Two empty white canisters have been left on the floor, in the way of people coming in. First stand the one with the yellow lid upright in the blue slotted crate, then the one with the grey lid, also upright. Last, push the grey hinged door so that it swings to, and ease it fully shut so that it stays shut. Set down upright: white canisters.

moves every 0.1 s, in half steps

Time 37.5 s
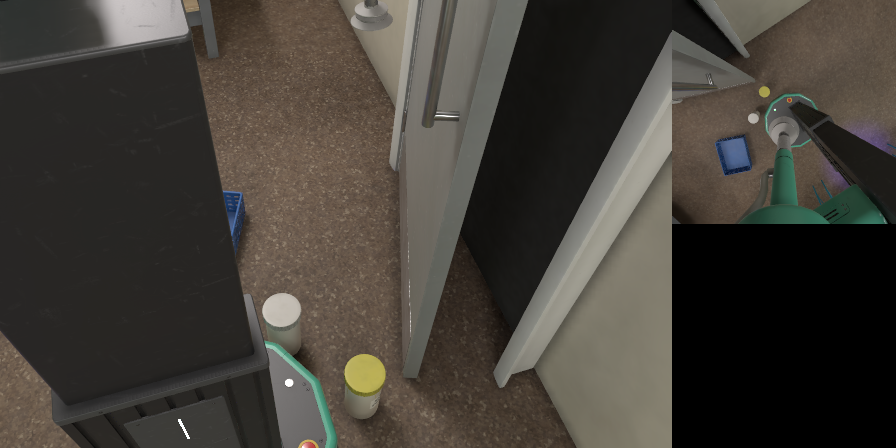C553 R509601394508599488482489402040e438493382

R501500503
R510504504502500497500
R525512506505502492500
R540520508508504486500
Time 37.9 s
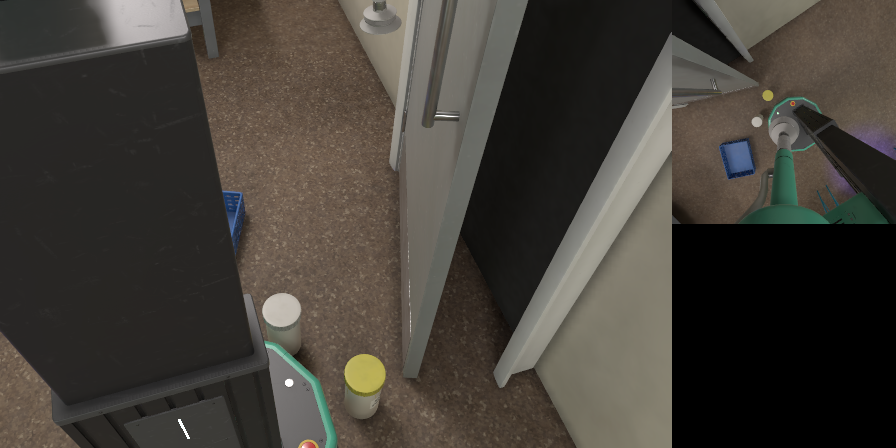C553 R513603394512599490480493402040e439493382

R552524511513504480500
R556526512516504475500
R556528512519506474500
R556526512520508472500
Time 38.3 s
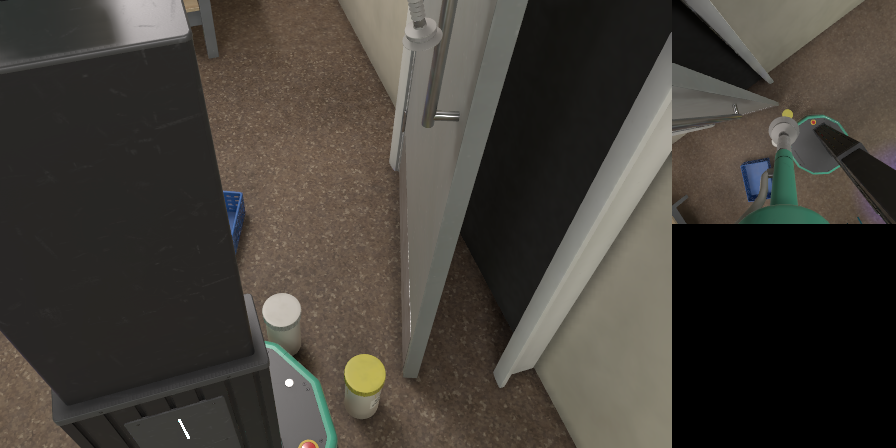C553 R524608396527596500477507403040e443493382

R554526512519508469500
R554524512516508467500
R554524508513510468500
R554526512513508468500
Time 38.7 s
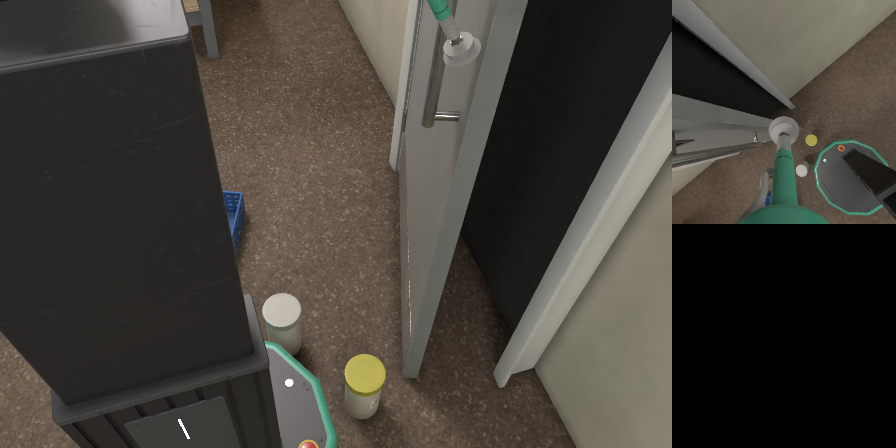C553 R537614398551585509474526407040e450495383

R554526512512508470500
R556526512512508470500
R561526512513508468500
R561528512513508468500
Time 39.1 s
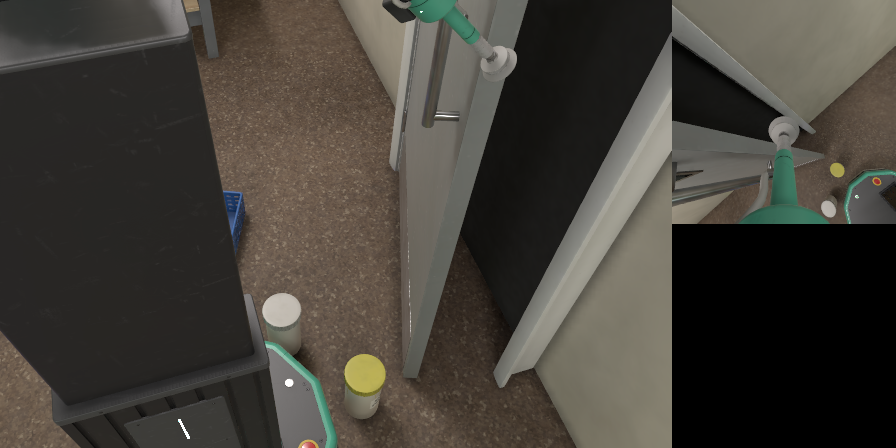C553 R550621400570570512476540411040e463501385

R559528511512508470500
R552522511509506478500
R539516510505502484500
R524510508505502489500
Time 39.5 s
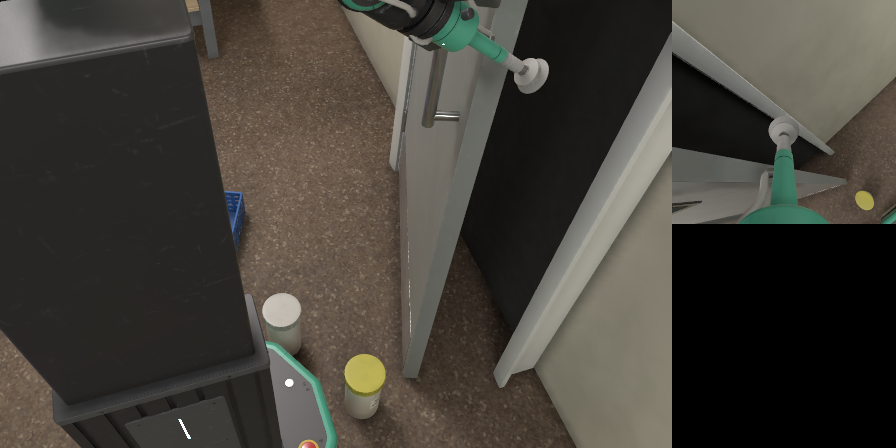C553 R561626402580559513479548415040e477510387

hold
hold
hold
hold
R499500502
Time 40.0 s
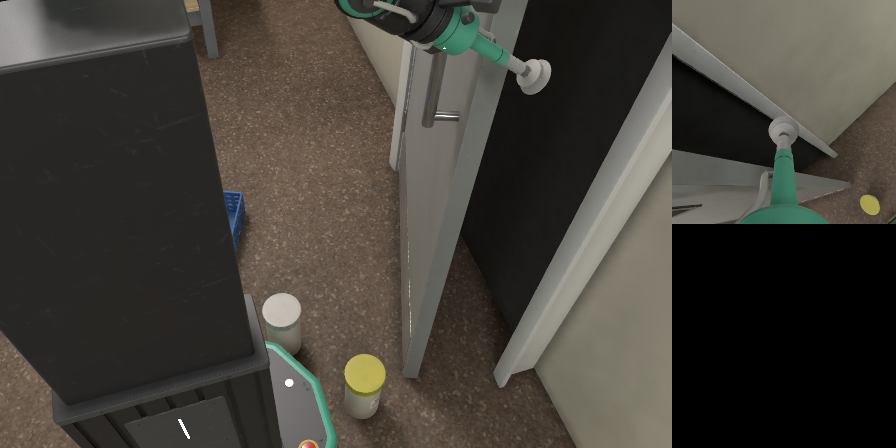C553 R561626402581557514479549416040e479512388

hold
hold
R498498503
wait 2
R499500502
hold
R499502502
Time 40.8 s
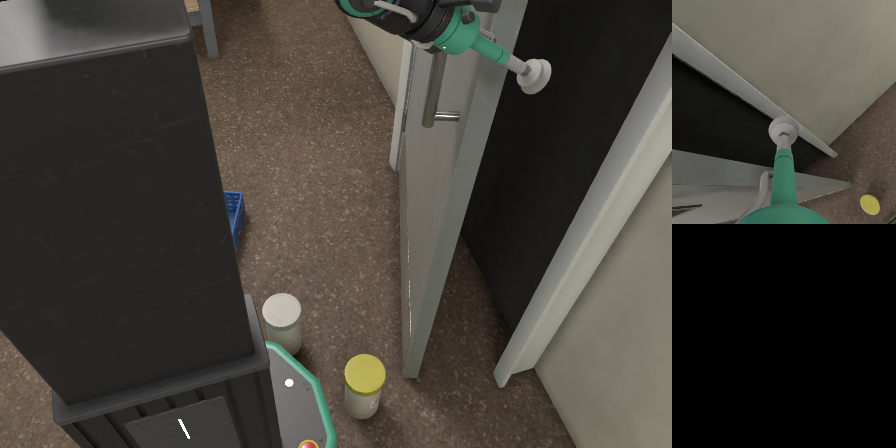C553 R561626402581557514479549415040e479512388

R499508502e492512497
R499516502
R497522501e495522497
R499526502
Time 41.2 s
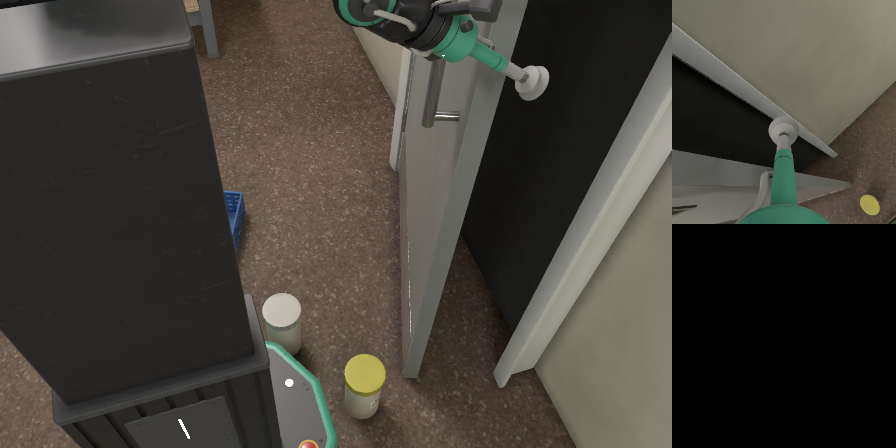C553 R561629402581557514479549415040e478515388

R497534501e498534499
R499538502e496540500
R496546502e498546499
R499548502e504548500
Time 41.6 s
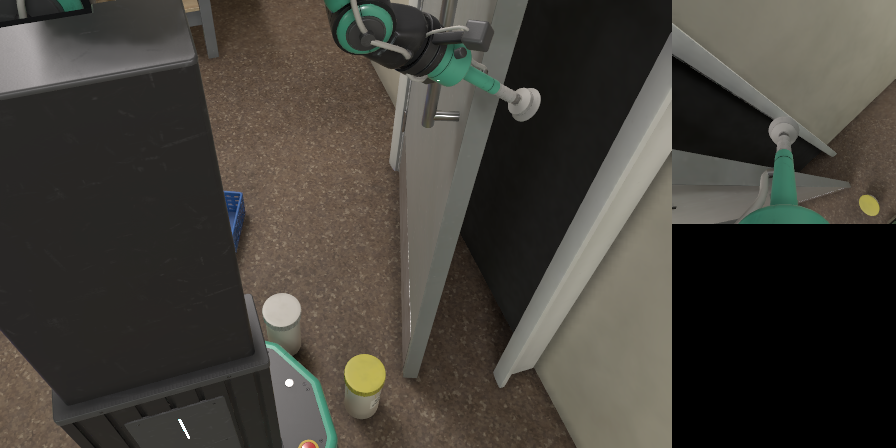C553 R561639402581557514479549415040e479524388

R499546502e503546499
R499542502e500542500
R499540502e498540499
R499542502e500542500
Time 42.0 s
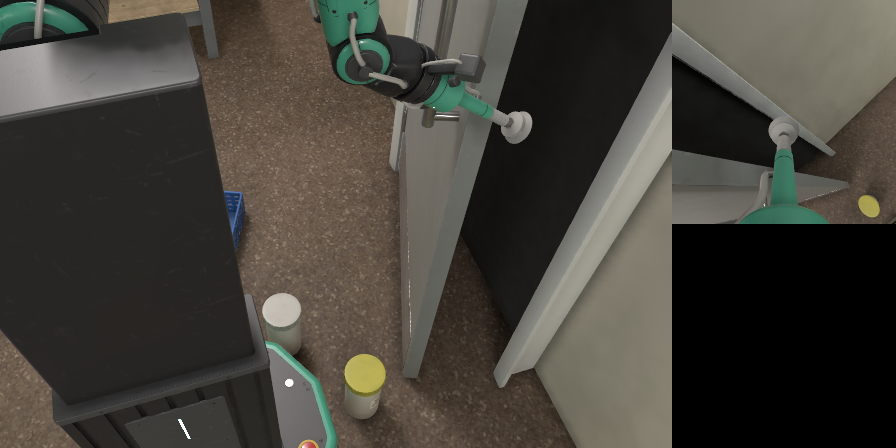C553 R561649402581557514479549415040e479534388

R499542502e498542499
R499540502e498542499
R499540502e498542499
R499542502e500542500
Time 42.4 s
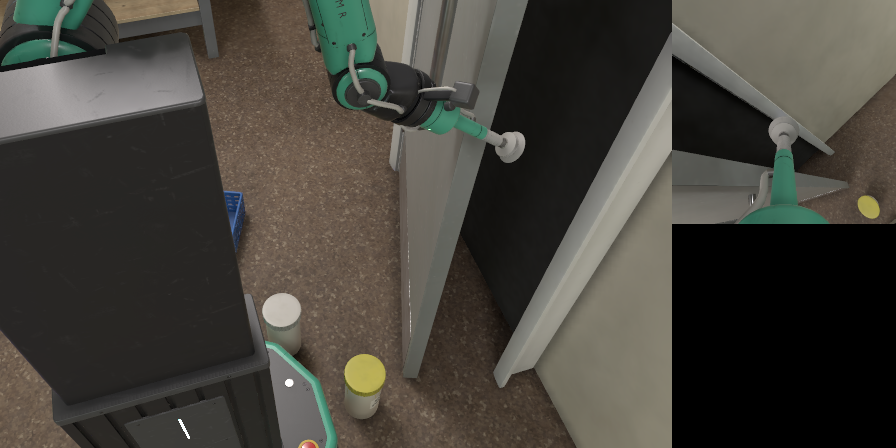C553 R561658402581557514479549415040e479544388

R497544501e500544500
R496544502e500544500
R499540502e498542499
R499542502e500542500
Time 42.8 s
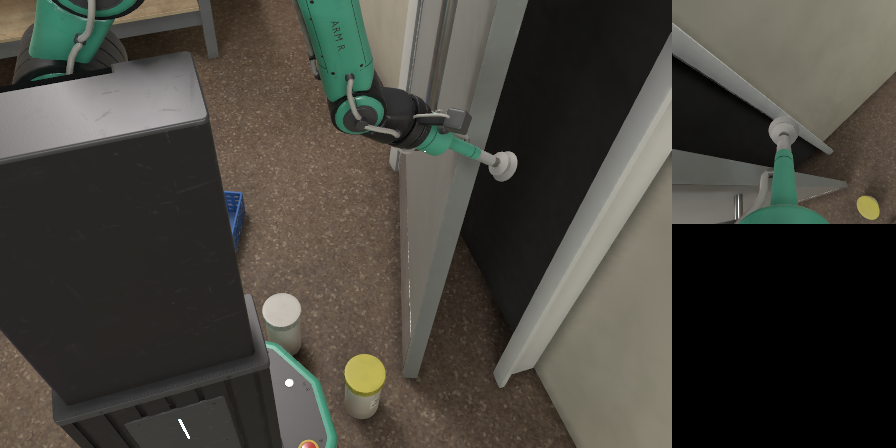C553 R561668402581557514479549415040e479554388

R499540502e500540500
R499538502e500540500
R499538502e498538499
R499542502e500542500
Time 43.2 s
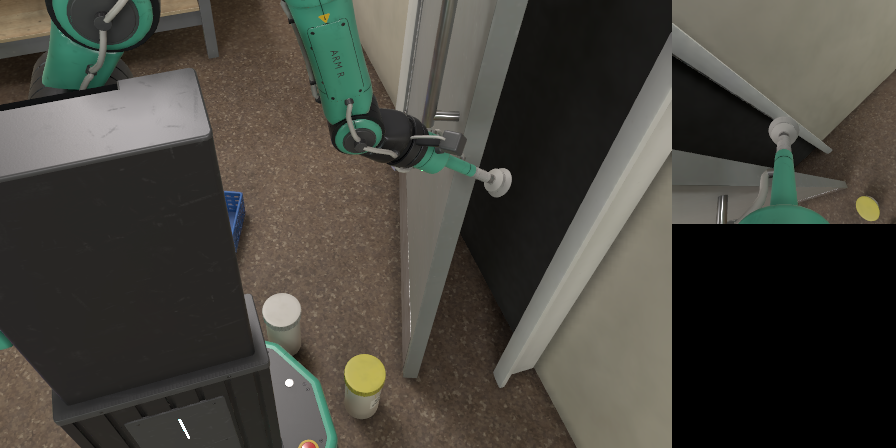C553 R561677402581557514479549415040e479563388

R497540501e498542499
R497542501e500542500
R499540502e500540500
R499540502e502540501
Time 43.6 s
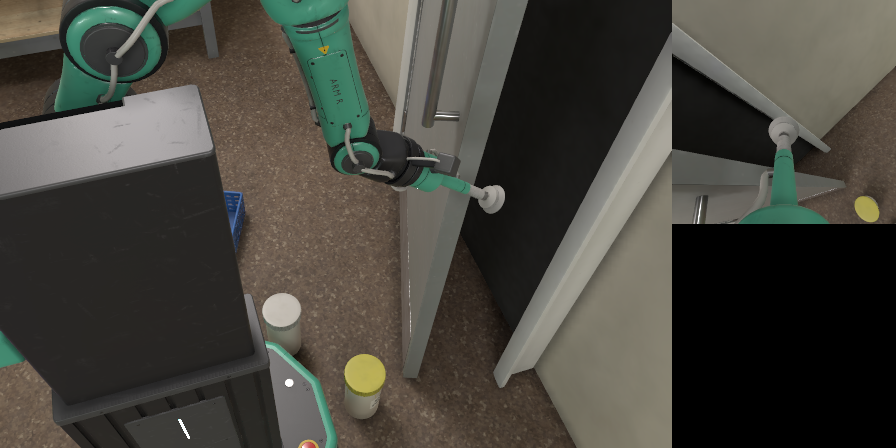C553 R561686402581557514479549415040e479572388

R499538502e500540500
R499538502e498540499
R499538502e498540499
R499540502e500540500
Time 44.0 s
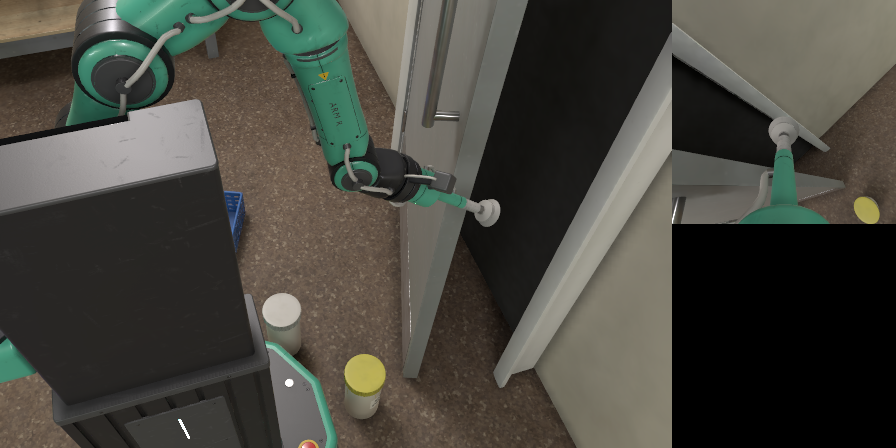C553 R561694402581557514479549415040e479581388

R499542502e502540501
R499540502e500540500
R497538501e498540499
R497538501e500540500
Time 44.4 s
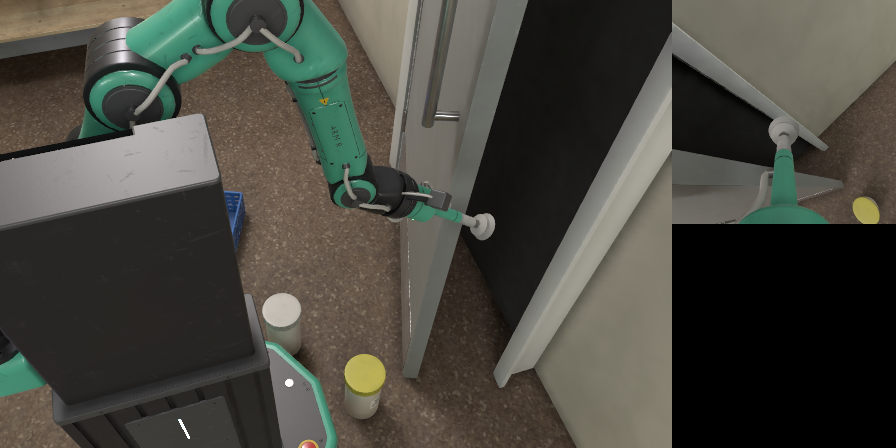C553 R561704402581557514479549415040e479590388

R499538502e500538500
R499538502e500538500
R499538502e500540500
R500538500e500538500
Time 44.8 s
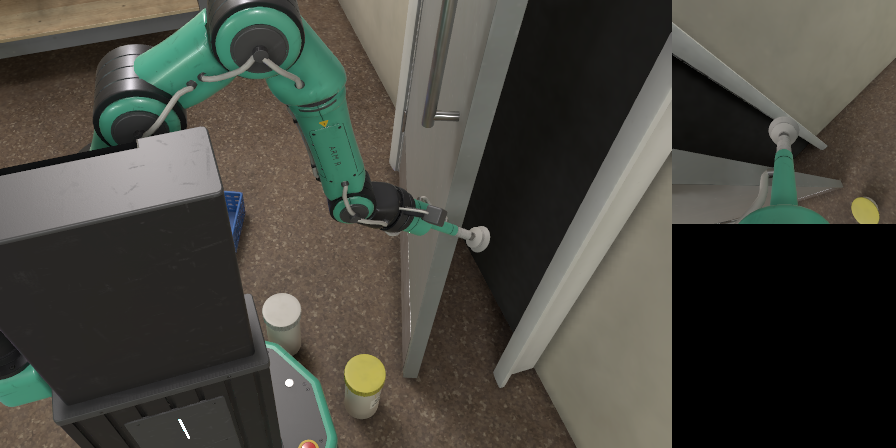C553 R561713402581557514479549415040e479599388

R500538500e500538500
R499538502e498538499
R499534502e496536500
R499526502e492530497
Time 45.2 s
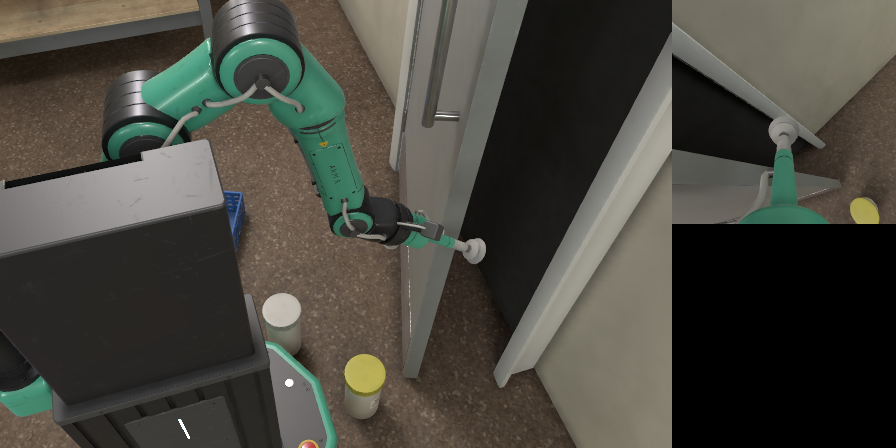C553 R561721402581557514479549415040e479607388

R499520502e494524499
R497516501e498516499
Re497508501
R500504500
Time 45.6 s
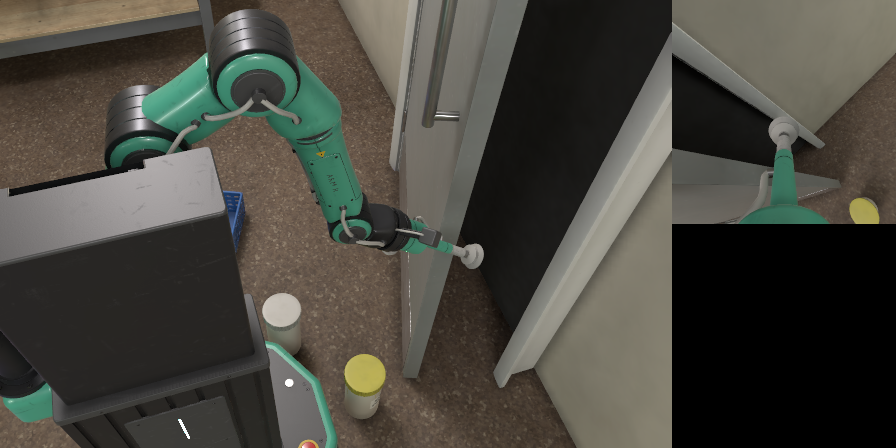C553 R561724402581557514479549415040e477611388

hold
hold
hold
R499502502
R499508502e502508501
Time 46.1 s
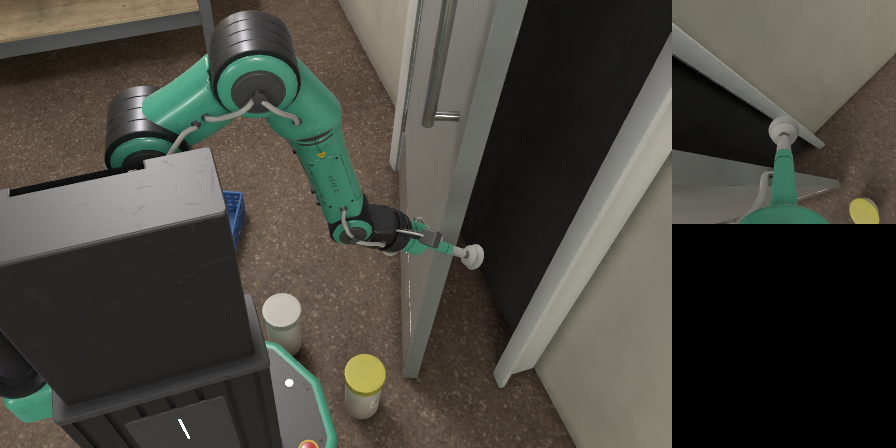C553 R561725402581557514479549415040e478611388

R499514502e500514500
R499522502e500522500
R499526502e500528500
R497532501e500532500
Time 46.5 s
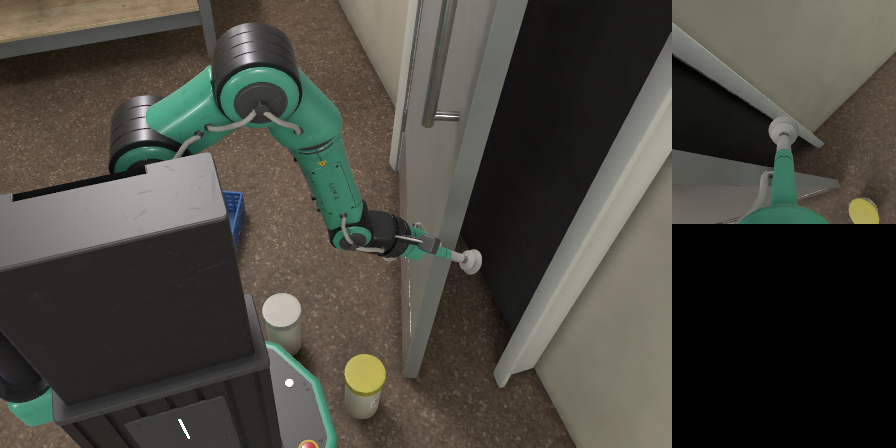C553 R561730402581557514479549415040e478616388

R499538502e503538499
R499544502e506542501
R499546502e506542501
R500542500e504540500
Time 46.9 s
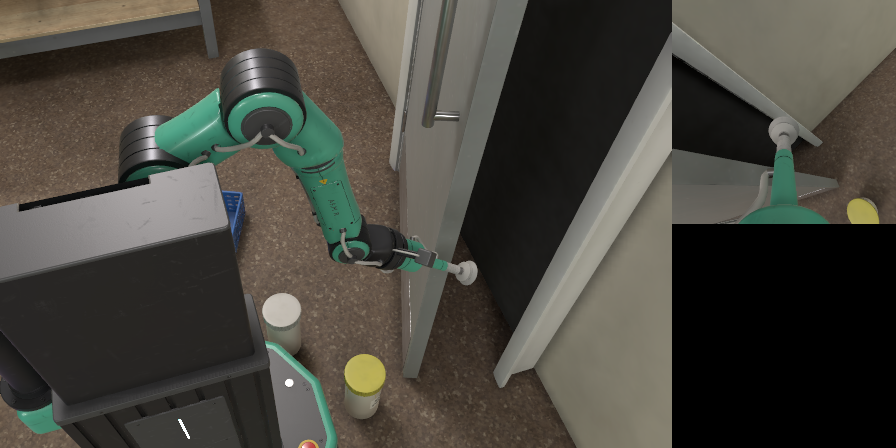C553 R561739402581557514479549415040e479625388

R500534500e498536499
R499534502e498536499
R499538502e500538500
R499536502e498536499
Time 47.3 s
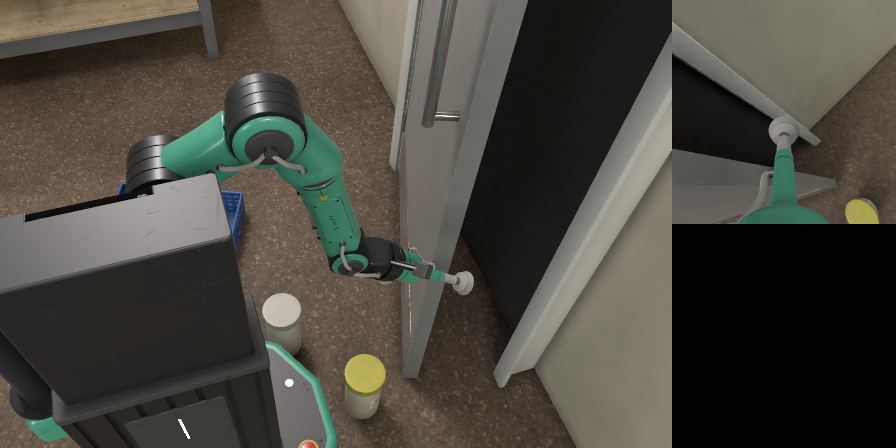C553 R561748402581557514479549415040e479633388

R500536500e498536499
R500540500e501540498
R499538502e500538500
R499534502e498536499
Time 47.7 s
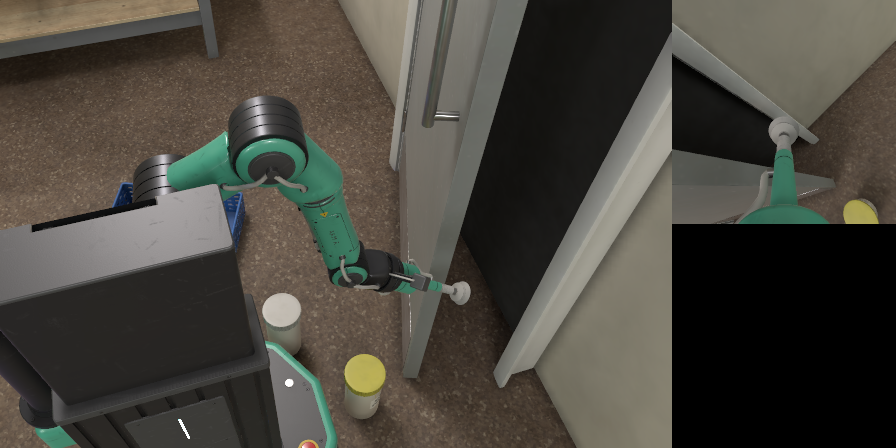C553 R561755402581557514479549415040e479642388

R499534502e498536499
R498536499e500536500
R497538501e503536499
R499536502e500536500
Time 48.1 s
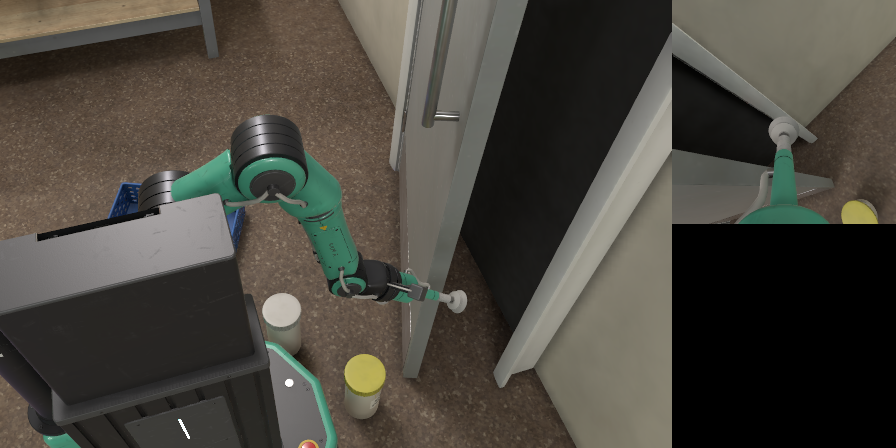C553 R561764402581557514479549415040e479650388

R501534503e498536499
R500534500e498536499
R500536500e500538500
R499538502e500538500
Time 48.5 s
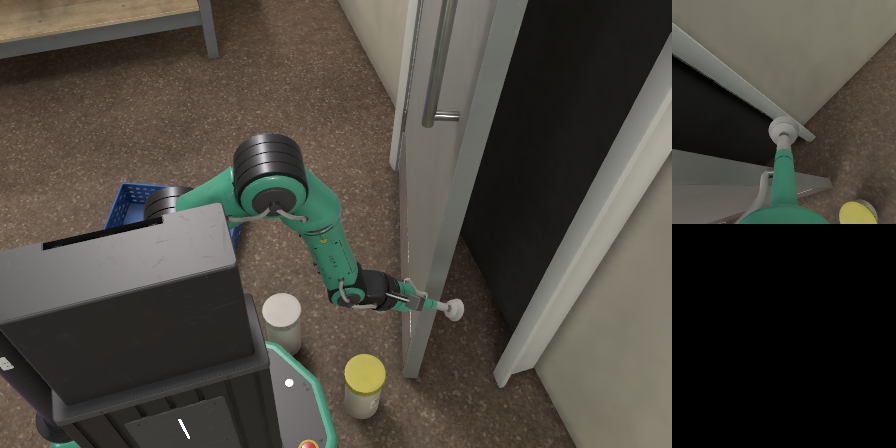C553 R561772402581557514479549415040e479658388

R499538502e500538500
R499538502e501538498
R500538500e503538499
R500534500e500534500
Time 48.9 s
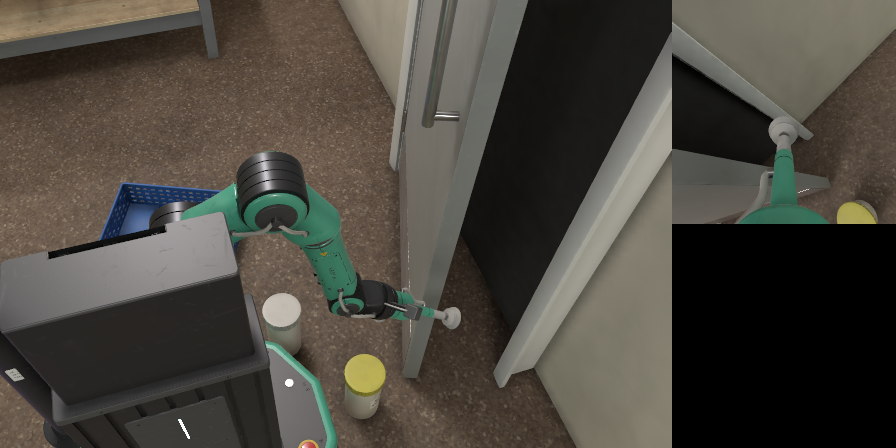C553 R561780402581557514479549415040e479667388

R500534500e500534500
R499532502e498534499
R499534502e498534499
R497534501e500536500
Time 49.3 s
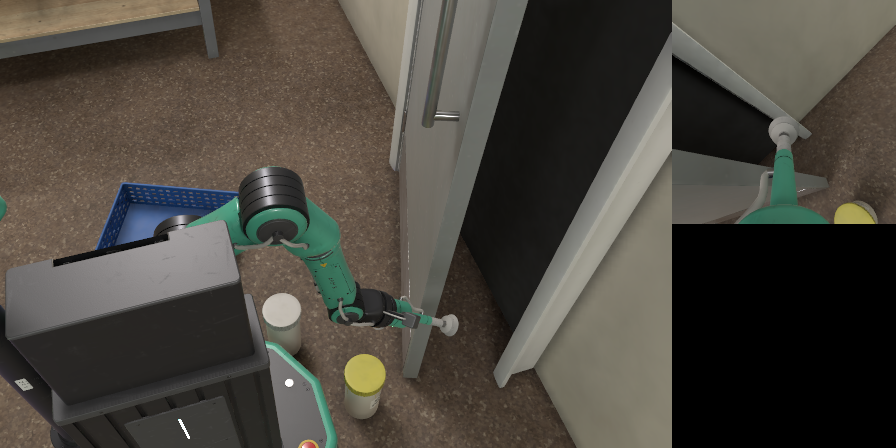C553 R561788402581557514479549415040e479675388

R498536499e501536498
R500536500e500536500
R499534502e500536500
R499532502e500534500
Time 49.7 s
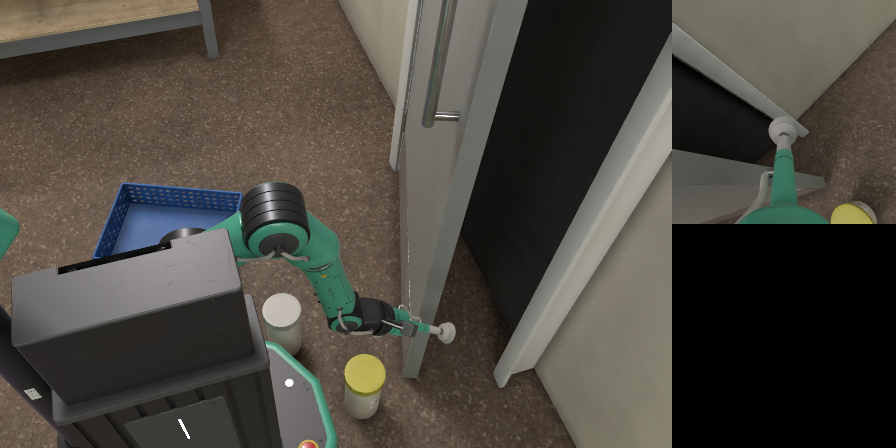C553 R561797402581557514479549415040e479682388

R500532500e500534500
R500534500e500534500
R499534502e500534500
R499534502e500534500
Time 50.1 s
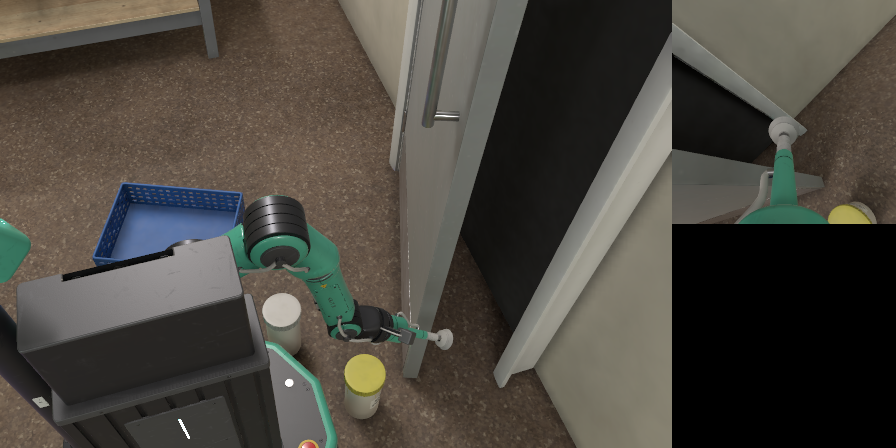C553 R561804402581557514479549415040e479690388

R500534500e500534500
R500534500e500534500
R500534500e500534500
R499532502e500534500
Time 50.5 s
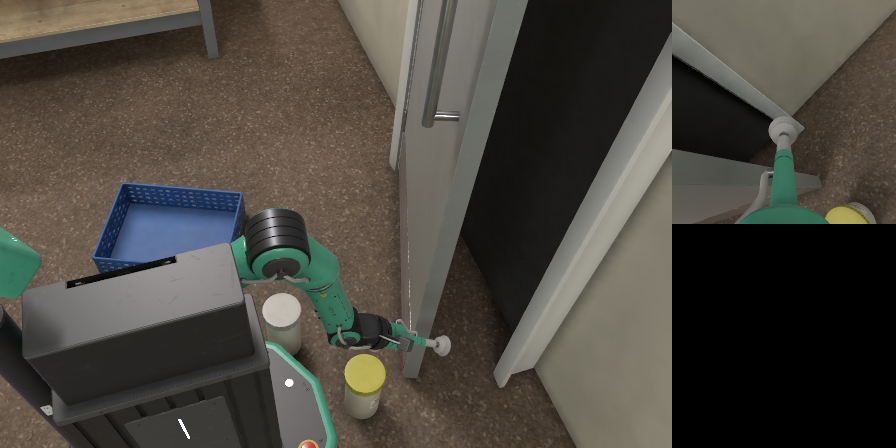C553 R561811402581557514479549415040e479698388

R499532502e498532499
R499534502e500534500
R500534500e500534500
R500528500e497530498
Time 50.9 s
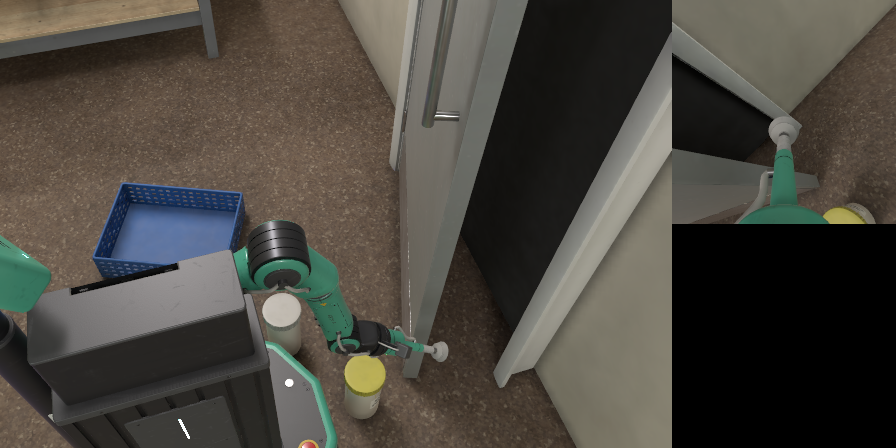C553 R561819402581557514479549415040e479705388

R500522500e492526497
R500516500e492520497
R499510502e494512499
Re498506499
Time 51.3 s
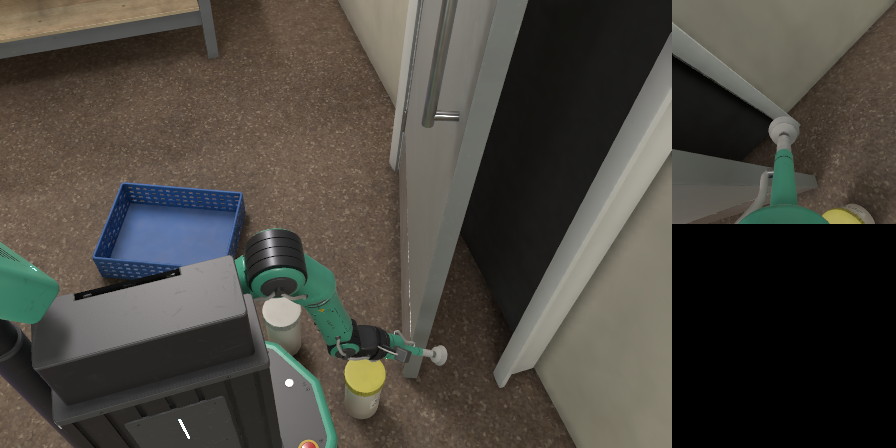C553 R561823402581557514479549415040e477710388

hold
hold
hold
R485510502499498506500
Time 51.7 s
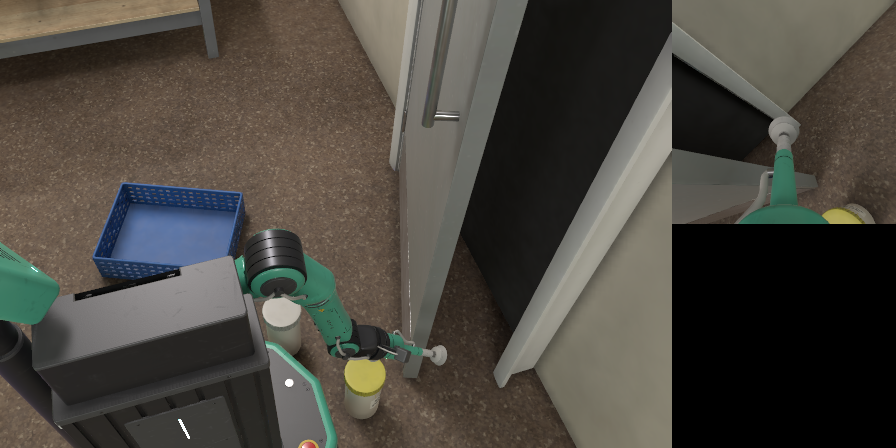C553 R561824402580558514479549415040e477710388

R466520505498496511500
R449532511496496518500
R436540512493494526500
R432542512493494531500
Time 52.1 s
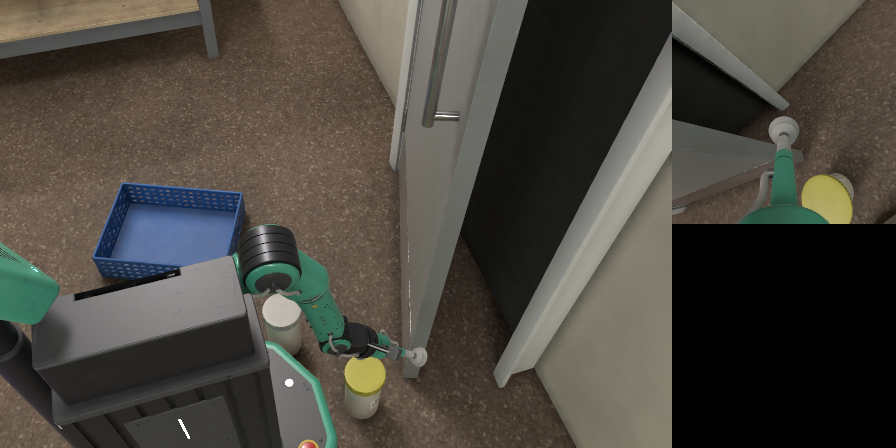C553 R549831404570570514475542413040e475708389

R433542513493494534500
R435542514492494535500
R436540512491492534500
R436540512492492532500
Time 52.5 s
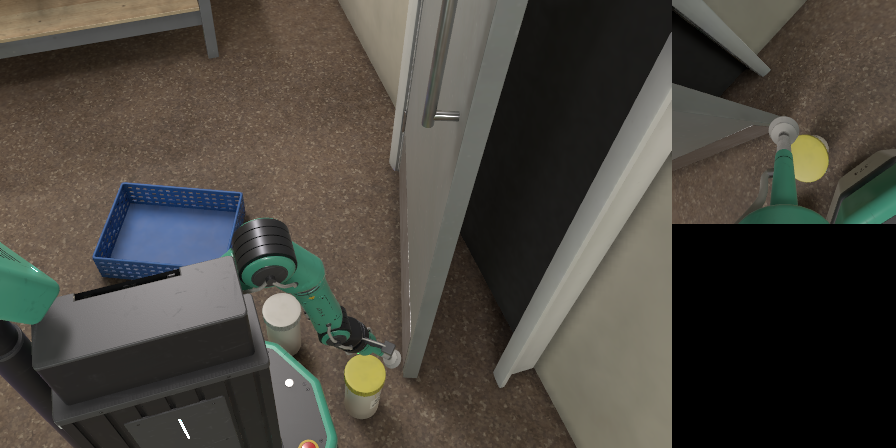C553 R534840407549586513471530409040e473707391

R436540512491492534500
R436544512491492534500
R439550511490492531500
R446560511491492530500
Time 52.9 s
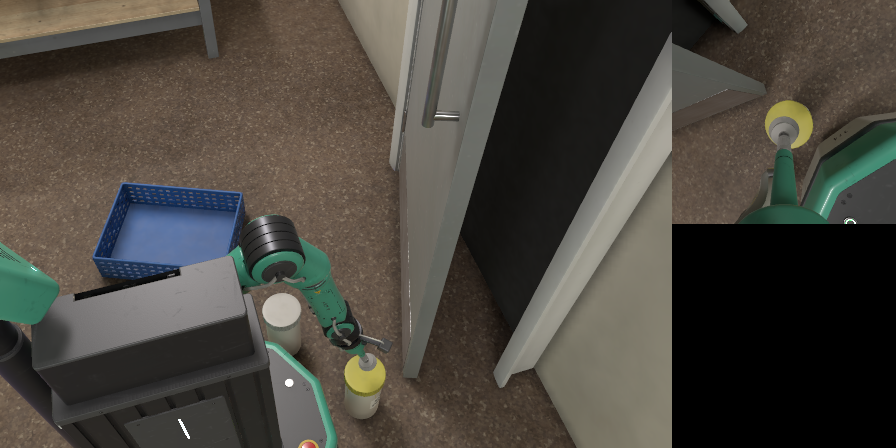C553 R521850410526596509470516406040e476709394

R456564510491494525500
R472554506493496515500
R488538504
R496518502
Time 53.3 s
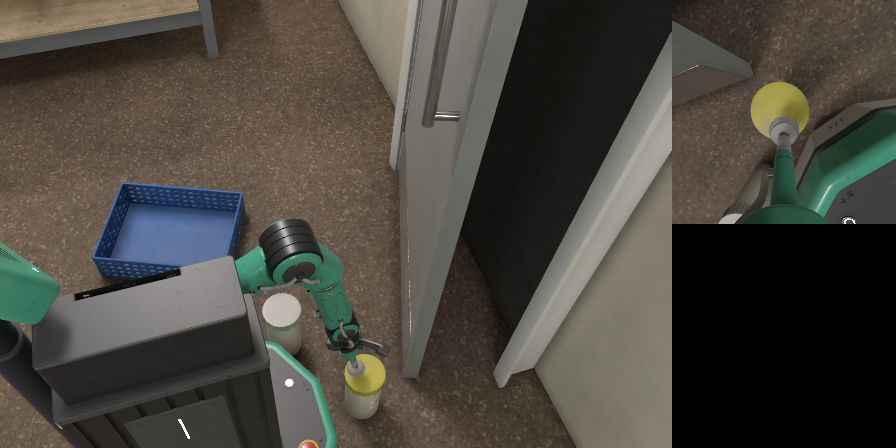C553 R516861411516599506472510405040e483717398

Re496506500
R502498501
hold
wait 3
R504514500
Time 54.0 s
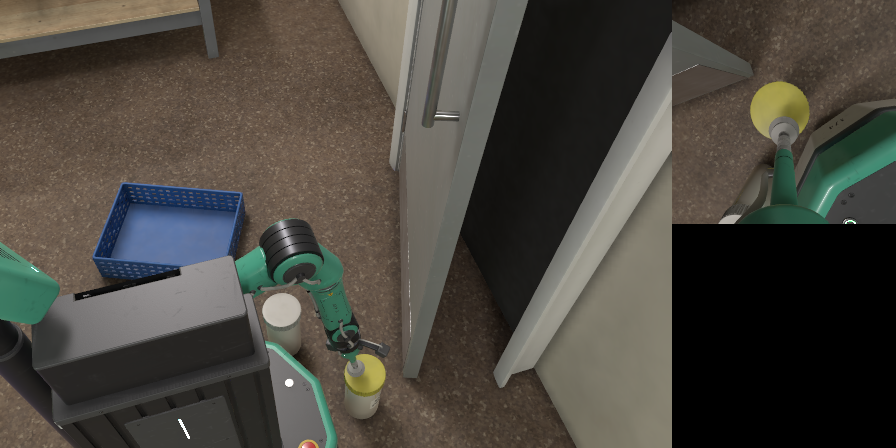C553 R516861411516598506472510405040e483717399

R506530501
R507536500
R507534500
R504530500
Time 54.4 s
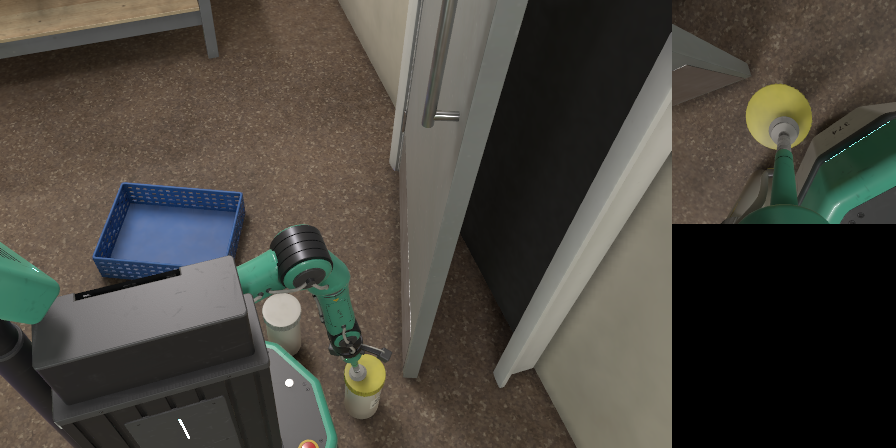C553 R517868411516599506471510405040e487724400

R503522502
R503518502500500500500
R502516501
R500510500
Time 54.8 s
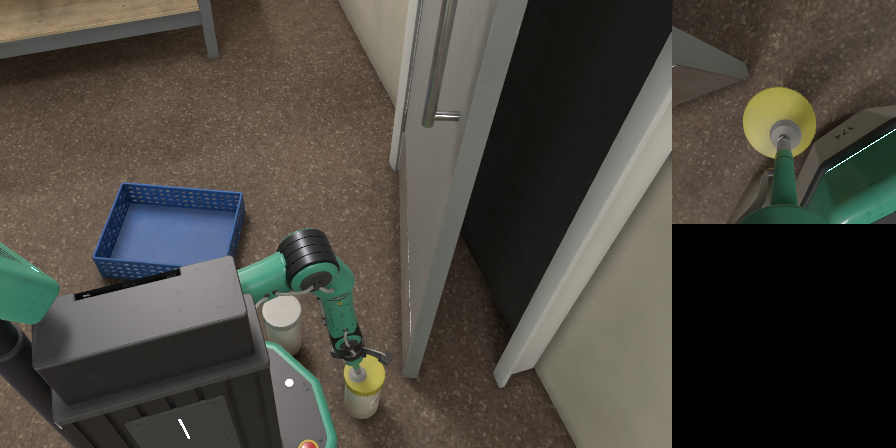C553 R518872411516599506471510405040e490727401

hold
R498502499
R498502499500500500460
hold
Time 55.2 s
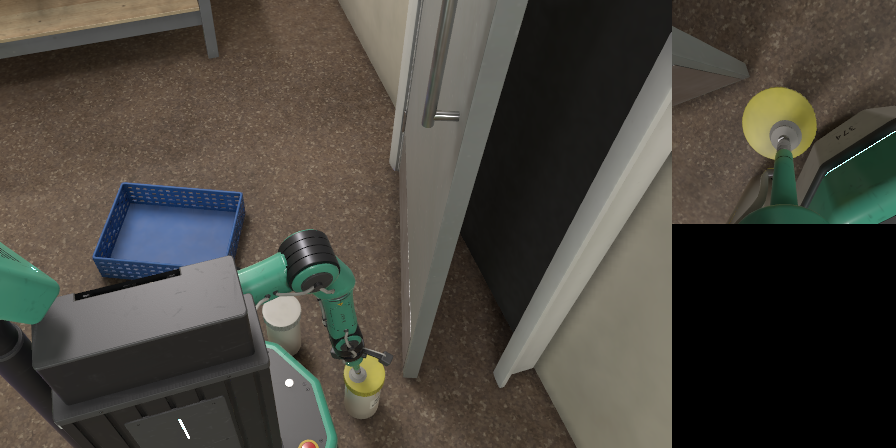C553 R518873411516599506471510405040e490728401

hold
hold
hold
hold
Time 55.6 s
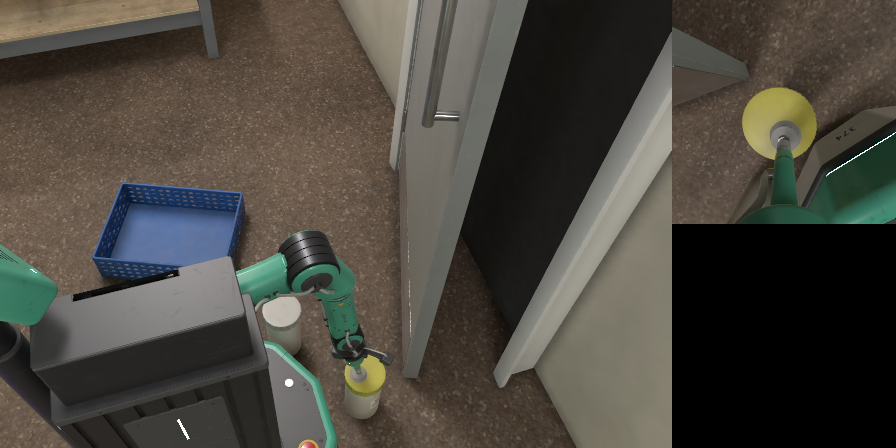C553 R519873411516599506471510405000e490728401

hold
hold
R493482500
R492462505
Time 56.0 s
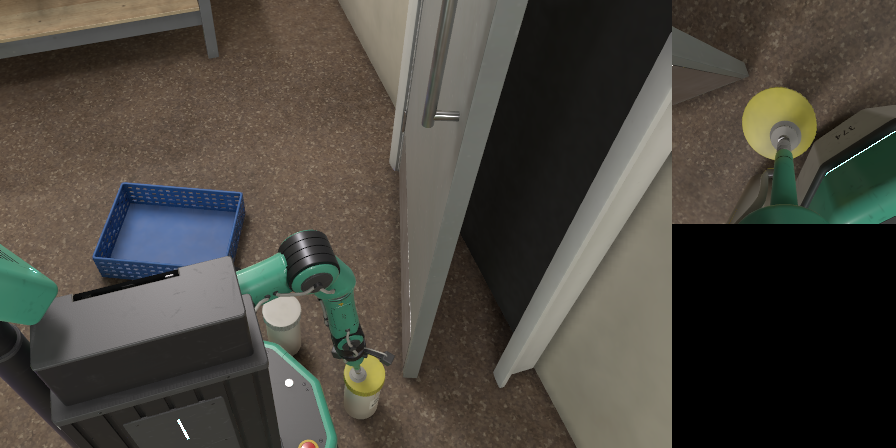C553 R518872411514599505471509405000e490727401

R491436518502494497500
R484420533500488496500
R473422554500482496500
R466432573502476497500
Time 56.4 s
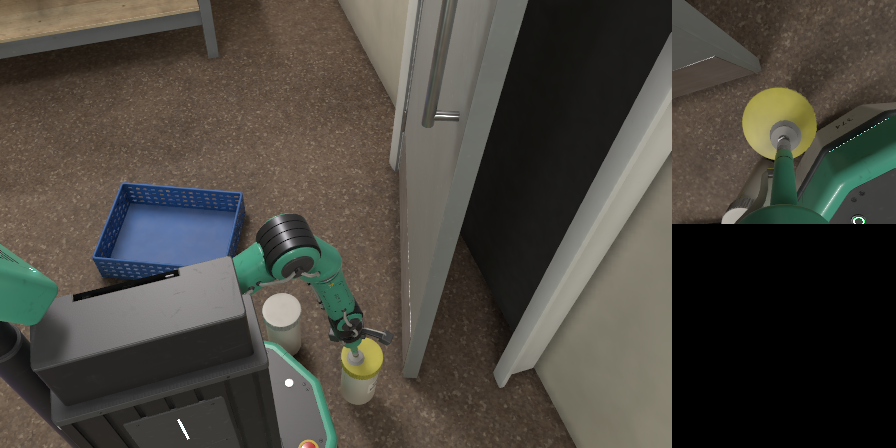C553 R516858418514599506479509403000e480716402

R461446586502472497500
R455460595502470497500
R454470596504468498500
R455476599504468498500
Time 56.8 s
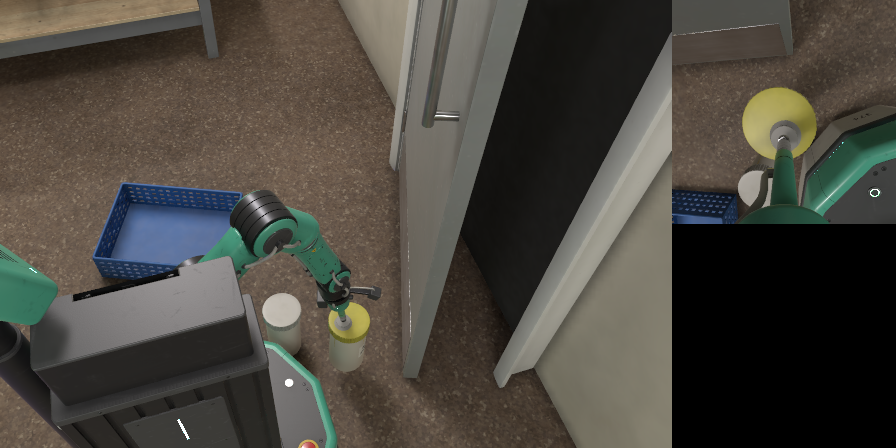C553 R509850435513599508498508400000e471711410

R455480599504470498500
R456480597504472498500
R456480597506472499500
R456480597507474497500
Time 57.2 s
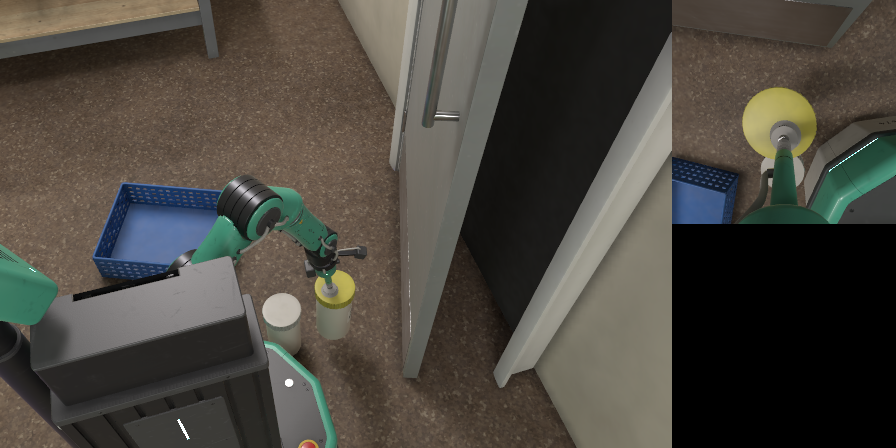C553 R499847459510599511522508403000e464712419

R454480596507476497500
R454480596504476498500
R453480595504476498500
R449480593506476499500
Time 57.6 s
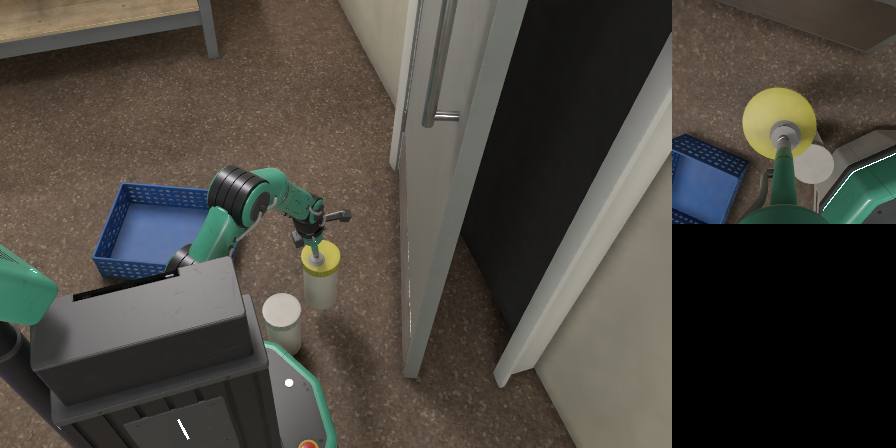C553 R490844481508599512539508408000e459715428

R441480588506478499500
R432482583506478499500
R424486573506476499500
R416486563506476499500
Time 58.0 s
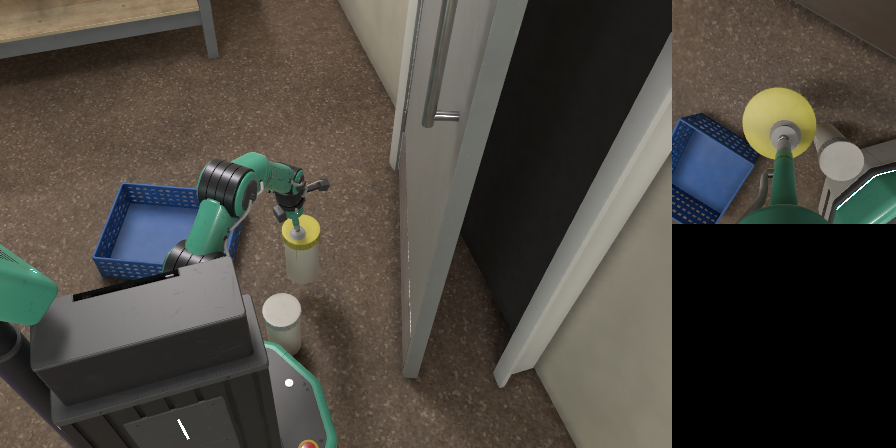C553 R476841499506599514553508416000e452719435

R408488553506476499500
R401490542504476500500
R397492533506476501500
R396494527506476501500
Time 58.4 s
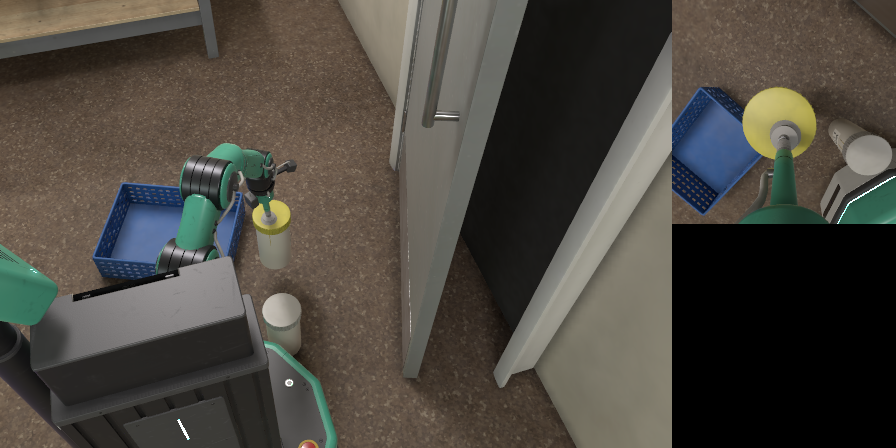C553 R458840508504599514566508425000e442721440

R395494522504476500500
R394494519504478500500
R395492522504478500500
R395492522504476500500
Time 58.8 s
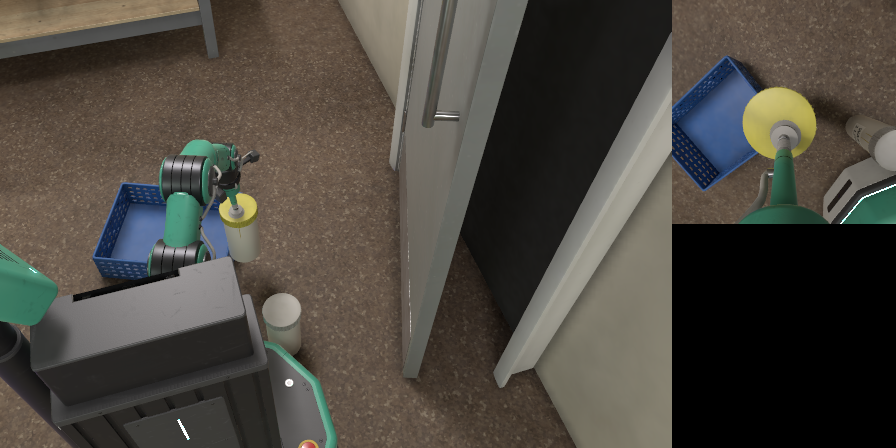C553 R433840514501599515579509439000e432723442

R396494520506478501500
R394494519505478503500
R393494521503478502500
R395494522504480500500
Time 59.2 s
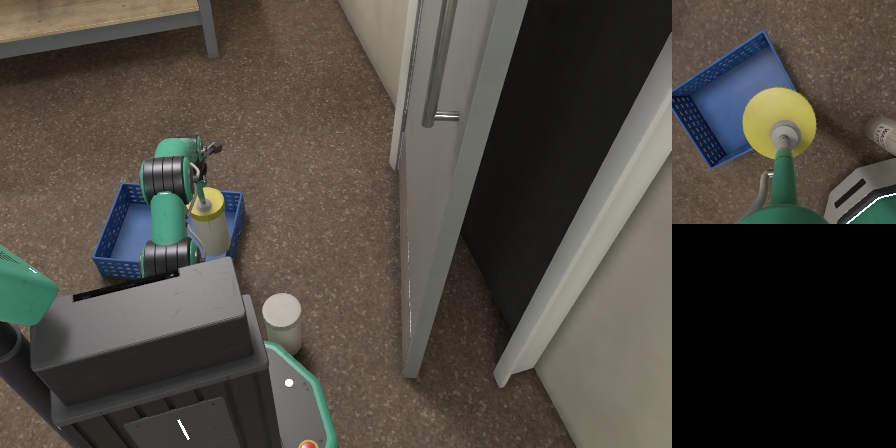C553 R410840519498599515588509453000e421727445

R395494522506480501500
R394494519505480503500
R396494520505480503500
R396492520505482503500
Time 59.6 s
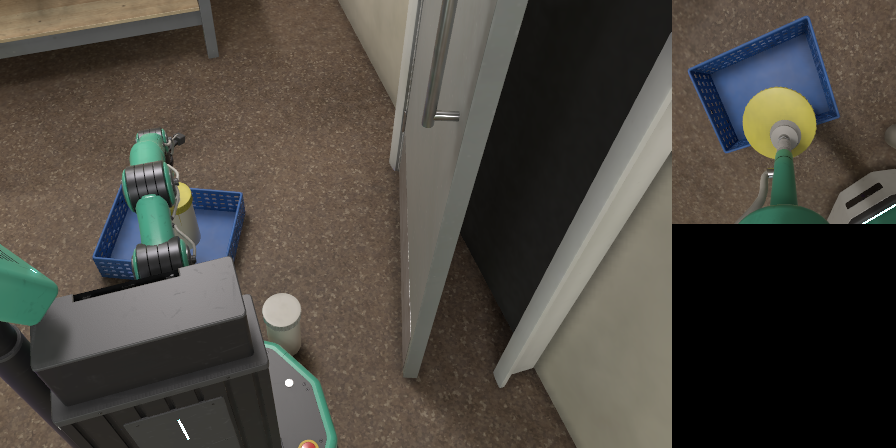C553 R388840524496599514594509466000e410735448

R403494520505484503500
R414494517505486503500
R436494512505490503500
R456492510505494503500
